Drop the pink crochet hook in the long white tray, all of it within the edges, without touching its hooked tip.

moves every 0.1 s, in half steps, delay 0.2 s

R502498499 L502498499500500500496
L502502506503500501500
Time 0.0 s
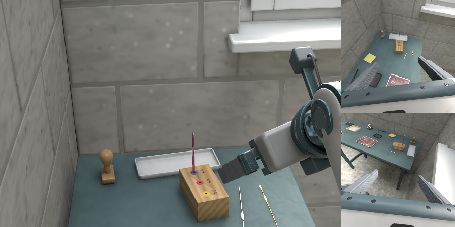C529 R631623552427563471463500593128e747631564 L528616426480567572590483541128e567630323

L499510515505498503490
L491526537508496504500
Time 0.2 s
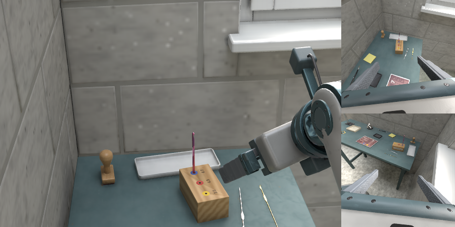C529 R631623552427563471463500593128e747631564 L528616426480567572590483541124e567630323

L485544562513492506491
L480558585515490508500
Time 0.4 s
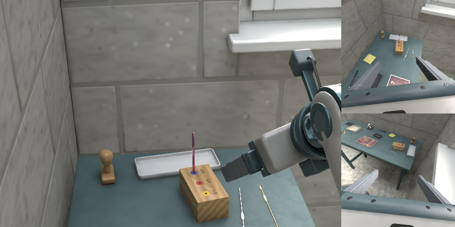C529 R630623552427563471463500593128e747631564 L528617427479566572590483541114e567631323

L479566600516488509492
L480566604514488510500
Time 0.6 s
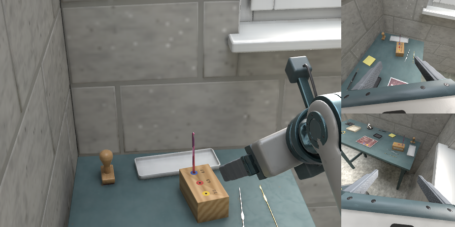C529 R631623552427563471463500593128e747631564 L526621432477563574589483542105e568632323

L483562601513486508494
L485554594509486508500
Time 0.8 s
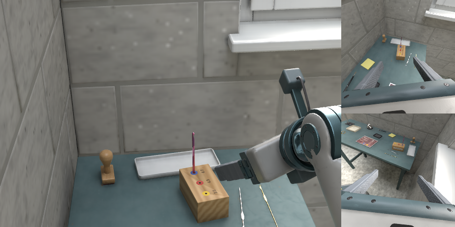C529 R630623552428563471464500593128e747631564 L524626440473560575588483544097e568635324

L488550584506486506495
L490544577500486506500
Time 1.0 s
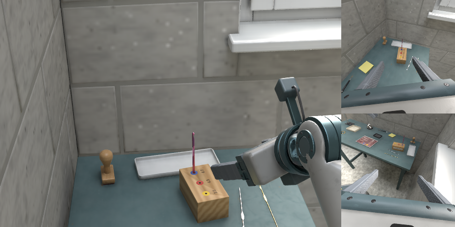C529 R630623552428563471463500593128e747631564 L522632448469557576587484547091e567635326

L492542570497488505493
L491540568494490502500
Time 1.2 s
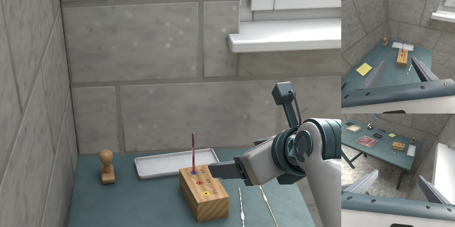C529 R630623552428563471463500593128e747631564 L521636455465556576585485550086e564635329

L492542570492490501492
L490546577489490499500
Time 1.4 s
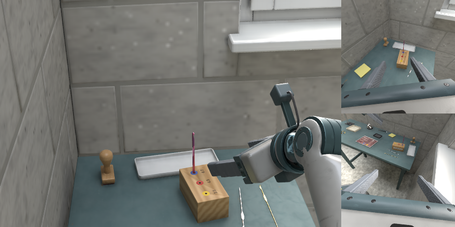C529 R631623552428563471464500593128e747631564 L520640462462556573583487554079e560635336

L491548585485492499491
L492552594483492499500
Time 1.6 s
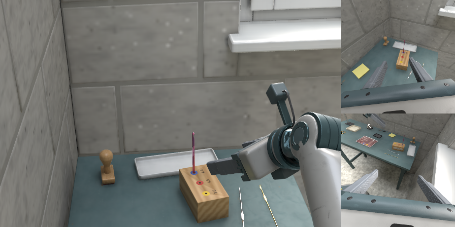C529 R631623552428563471464500593128e747631564 L519644468460558570581488557071e557638343

L492556602482494498491
L492560608482494496500
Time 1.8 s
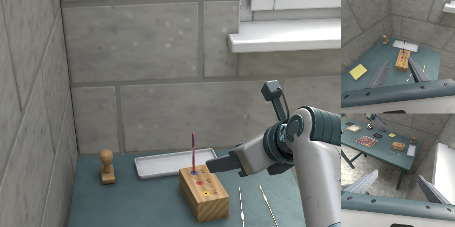C529 R631623552428563471464500593128e747631564 L518647473459561568580489558062e555640347

L488562609480494496491
L485560600480494496500
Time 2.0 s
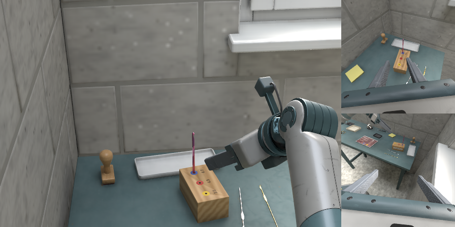C529 R630623552428563471464500593128e747631564 L517652481458565564579492560053e553644359

L483558588480494496496
L484548566482494496500
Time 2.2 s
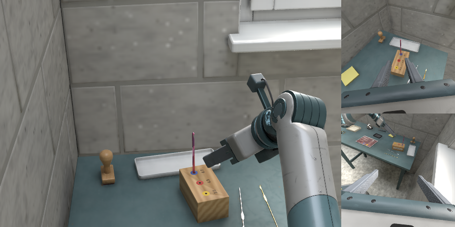C529 R631623552428563471464500593128e747631564 L516657490458569560578494562044e552648371

L486536545484496497500
L489522523
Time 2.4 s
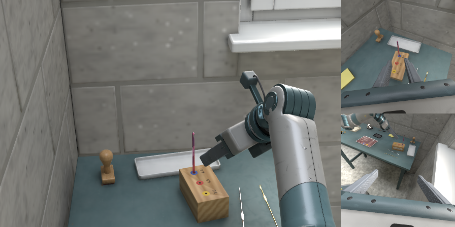C529 R631623552427563471464500593128e747631564 L514663498458573554577497564040e552650386

L494510508496498499500
hold
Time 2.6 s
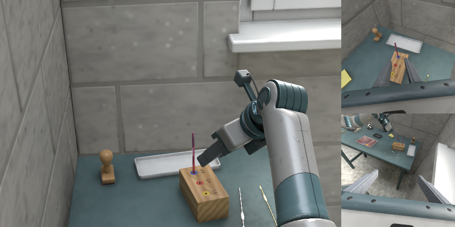C529 R631623552427563471463500593128e747631564 L513665501458575551576499565040e552650389

hold
hold
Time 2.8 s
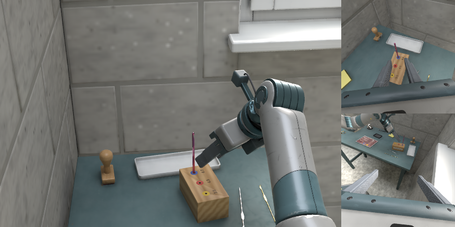C529 R631623552427563471463500593128e747631564 L513666502458576550576499565040e551650391

hold
hold
hold
L501496497
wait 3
L491512511
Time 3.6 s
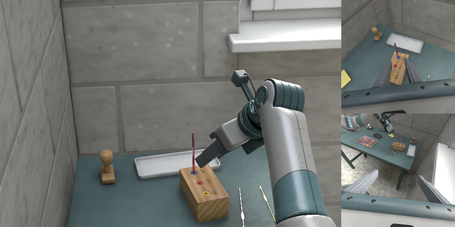C529 R631623552427563471463500593128e747631564 L513666501458576550576499565040e552650391

L480528523
L469544538
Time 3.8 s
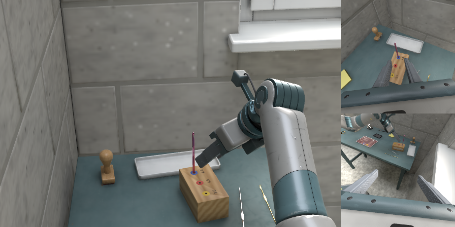C529 R631623552427563471463500593128e747631564 L512666501458576550576499565040e552650391

L464550542500500500488
L470544536
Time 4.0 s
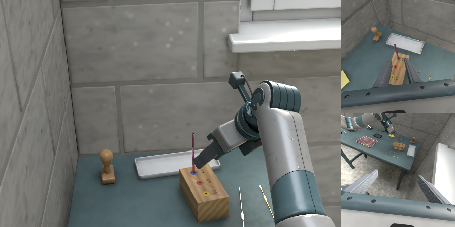C529 R631623552427563471463500593128e747631564 L511668504458576550576499565040e552650392

L479532526
L488516515
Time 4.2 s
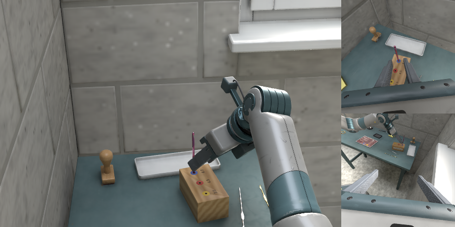C529 R631623552427563471463500593128e747631564 L508673507458576550576499565028e553651395

hold
hold
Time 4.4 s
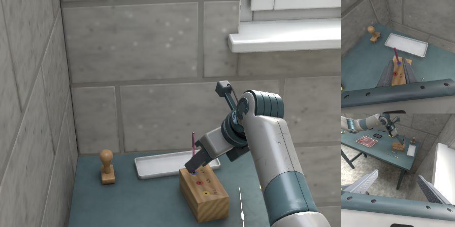C529 R631623552427563471463500593128e747631564 L506675509459576550576499565028e553652397

L501498497500500500472
L501498497
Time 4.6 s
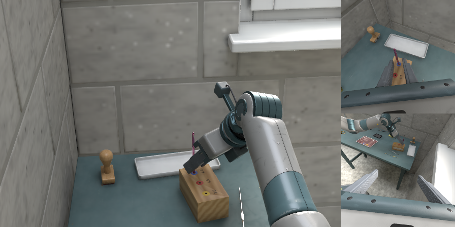C529 R631623552427563471463500593128e747631564 L505676510458576550576499565028e553652398

hold
hold
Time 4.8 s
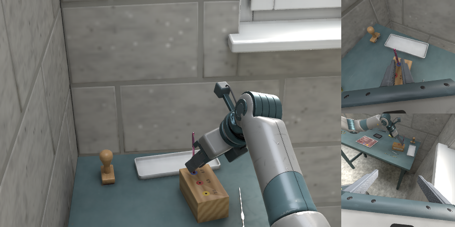C529 R631623552427563471463500593128e747631564 L505676510458576550576499565003e553652398

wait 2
L502486499501500502500
L500472500
L500448500
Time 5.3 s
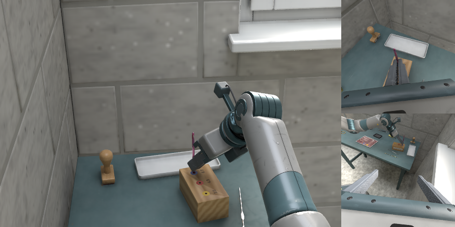C529 R631623552427563471463500593128e747631564 L505676510459576550576499565003e553652398

L500428500
L500416500
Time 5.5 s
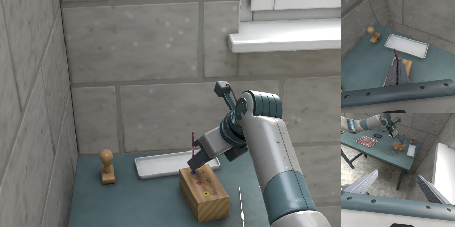C529 R631623552427563471463500593128e747631564 L505675510458576550576499565003e553652398

L501418497
L501442497
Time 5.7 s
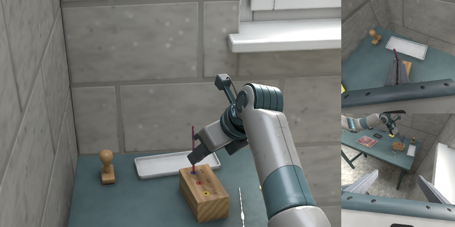C529 R631623552427563471463500593128e747631564 L505670510458576550576499565003e552650399

hold
L502486499
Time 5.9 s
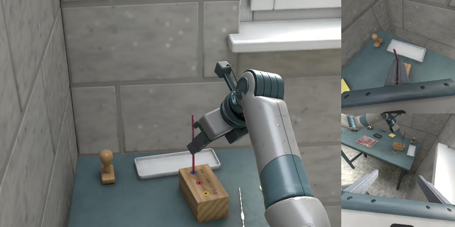C529 R631623552427563471463500593128e747631564 L505663510458576550576499565003e550647400

hold
hold
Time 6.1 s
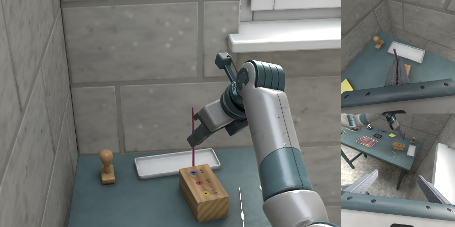C529 R631623552427563471463500593128e747631564 L505660510458576550576499565003e549645401

hold
L498492507491508511500
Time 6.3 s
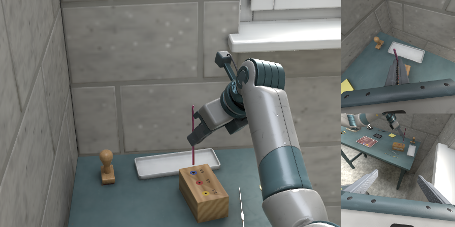C529 R631623552427563471463500593128e747631564 L505659510458576550576499565003e549645401

L495488516480520523500
L486484539460540543500
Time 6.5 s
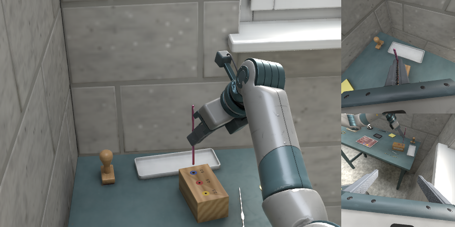C529 R631623552427563471463500593128e747631564 L505659510458576550576499565003e549645401

L478486560440558558500
L473494575423570566500
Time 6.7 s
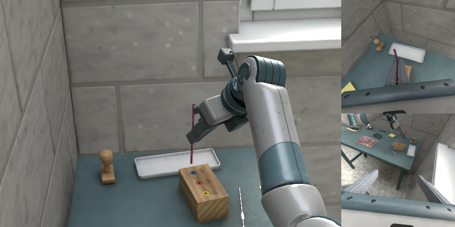C529 R631623552427563471463500593128e747631564 L504658512455576547581513558003e548642404

L470504580413574567500
L471518577405576564500
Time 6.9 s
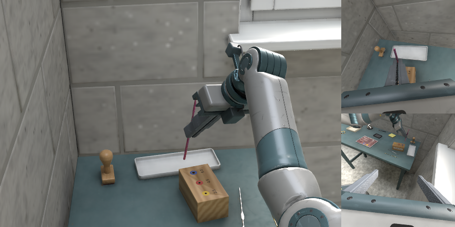C529 R631623552427563471464500593128e747631564 L503658516451576543585531543003e547640407

L472532573401576557500
L475548563397576550500
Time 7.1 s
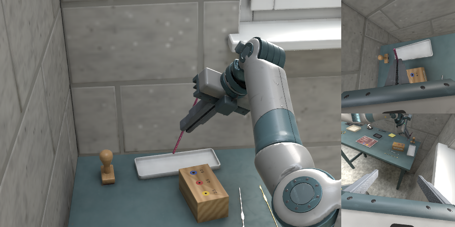C529 R631623552427563471464500593128e747631564 L500659523445576535583553516003e546633416

L480560553393576540500
L484572541388576531500
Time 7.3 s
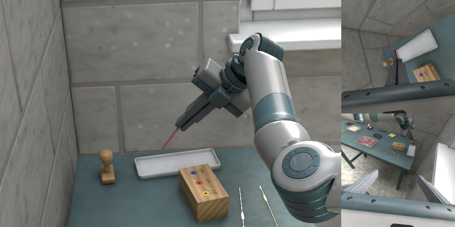C529 R631623552427563471463500593128e747631564 L498662529439575526574565483003e547627425

L487580530388574523500
L491584518389572514500
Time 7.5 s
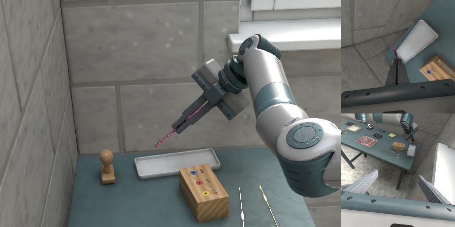C529 R631623552427563471463500593128e747631564 L496667533435575517559563450003e550623435

L494582508395566508500
L499574503416554501500
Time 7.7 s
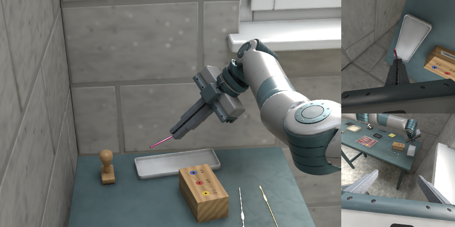C529 R631623552427563471464500593128e747631564 L494675537433574504539540417003e558619450

L501564497439538500500
L503552495465522497500
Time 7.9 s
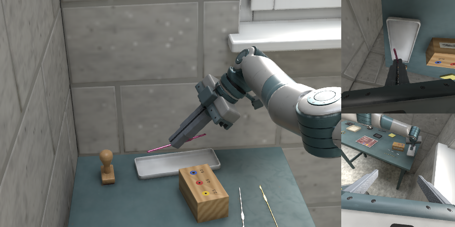C529 R631623552427563471464500593128e747631564 L494680537432573497526521406003e561618455

L504544492
L504532494
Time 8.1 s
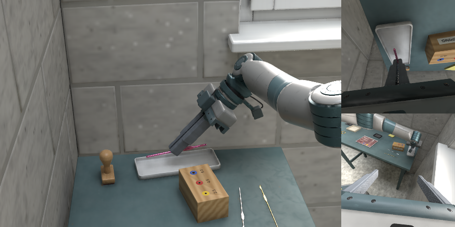C529 R631623552427563471463500593128e747631564 L494685537432573492517505401003e568619463

L504522494
L504512494
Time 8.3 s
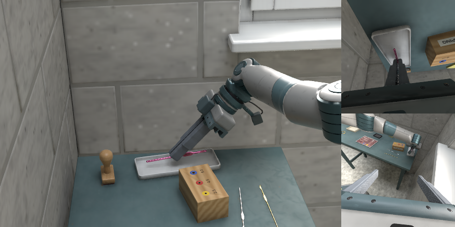C529 R631623552427562471463500593128e747631564 L494689537432573491514500401003e574620467

hold
hold
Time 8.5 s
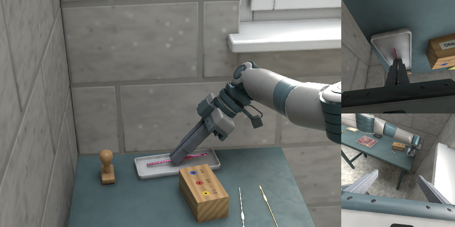C529 R631623552427562471463500593128e747631564 L494691537432573491514500401003e575621468

hold
L503498495
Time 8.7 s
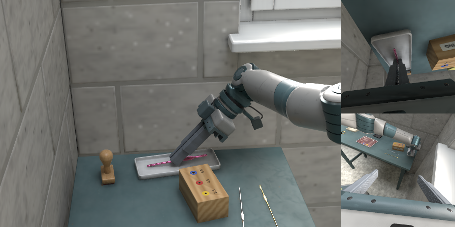C529 R631623552427562471463500593128e747631564 L494691537432573491514500401003e575621468

hold
hold
hold
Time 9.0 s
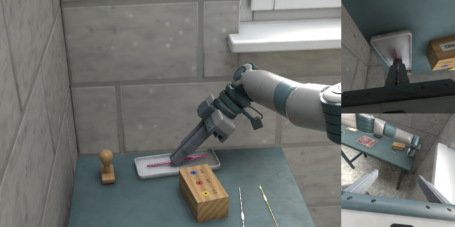C529 R631623552427562471463500593128e747631564 L494691537432573491514500401003e575621469

hold
hold
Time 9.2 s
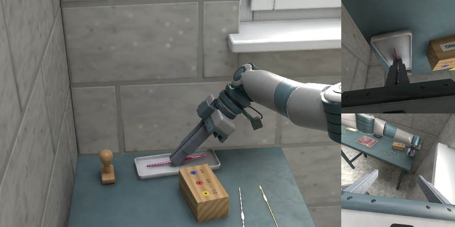C529 R631623552427562471463500593128e747631564 L494691537432573491514500401003e576621469

L504496492500500500518
hold
hold
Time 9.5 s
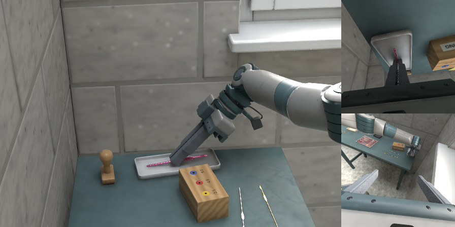C529 R631623552427562471463500593128e747631564 L494691538432573491514500401003e576621469

hold
L502494493
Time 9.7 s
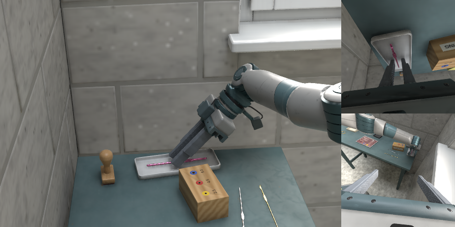C529 R631623552427562471463500593128e747631564 L494691537432573491514500401021e575621469

L503480495
L505460496
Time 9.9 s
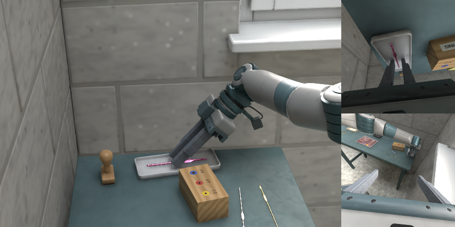C529 R631623552427562471463500593128e747631564 L494691537432573490514500401021e575621468

L513430496
L521408495500500500509
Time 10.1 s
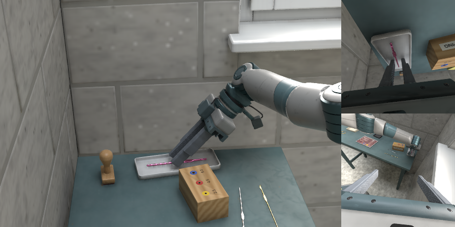C529 R631623552427562471463500593128e747631564 L494690537432573491514500401021e575621468

L533396497
L542396500500500500539
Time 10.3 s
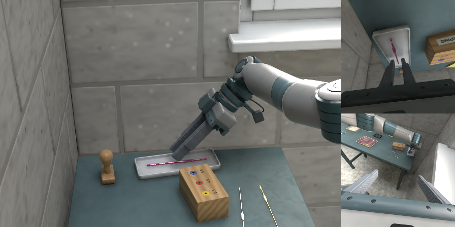C529 R631623552427562471463500593128e747631564 L495685538432573491514500401021e572619466

L542416500
L534438499
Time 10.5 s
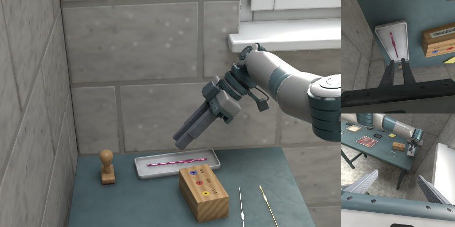C529 R631623552427562471463500593128e747631564 L497677538432573491513500401021e567616463

L521464499
L509482497
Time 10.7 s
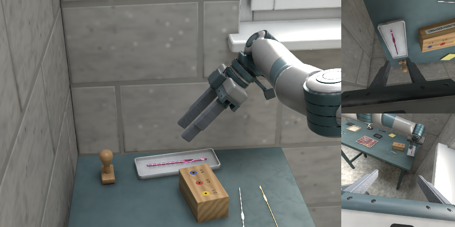C529 R631623552427562471463500593128e747631564 L501670538432573491513500401060e564612461

hold
hold
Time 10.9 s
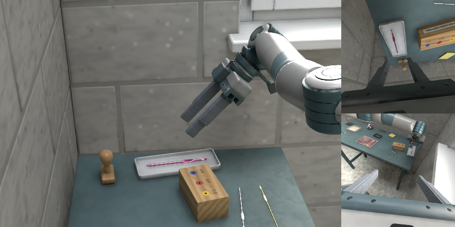C529 R631623552427562471463500593128e747631564 L502667538432573491514500401060e564610460

hold
hold
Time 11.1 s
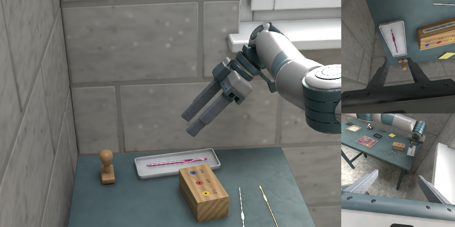C529 R631623552427562471463500593128e747631564 L503667538432573491514500401060e564610460

hold
hold
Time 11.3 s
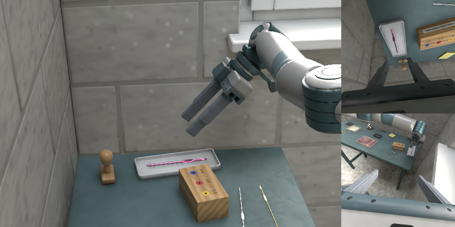C529 R631623552427562471463500593128e747631564 L503667538432573491514500401060e564610460

hold
hold
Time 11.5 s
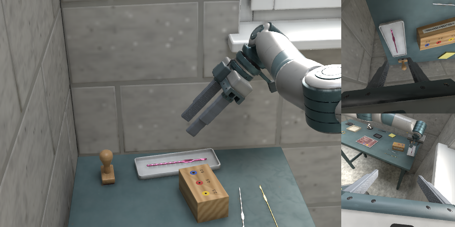C529 R631623552427562471463500593128e747631564 L503667538432573491514500401060e564610460

hold
hold
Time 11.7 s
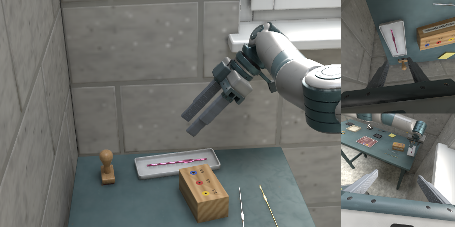C529 R631623552427562471463500593128e747631564 L502667538432573491514500401060e564610460

done
